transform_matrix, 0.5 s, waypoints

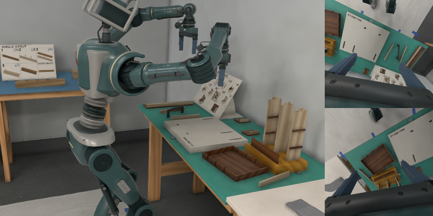R 401 -329 395, 0 1 -100, 42 91 1, 110. L 516 72 454, 0 0 -100, 0 100 0, 110. Base. Camera -537 -1438 744, 49 81 -32, 86 -51 3
right matrix: -0.906 0.423 0.002 0.401 0.423 0.906 0.012 -0.329 0.004 0.012 -1.000 0.395; gripper: 0.110
left matrix: -1.000 0.000 -0.001 0.516 0.000 1.000 0.000 0.072 0.001 0.000 -1.000 0.454; gripper: 0.110
base: 0.000 0.000 0.000

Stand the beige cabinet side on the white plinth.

right matrix: -0.906 0.423 0.002 0.400 0.423 0.906 0.012 -0.330 0.003 0.012 -1.000 0.395
left matrix: -1.000 0.000 0.000 0.515 0.000 1.000 0.000 0.071 0.000 0.000 -1.000 0.455
base: 0.092 0.005 -0.075
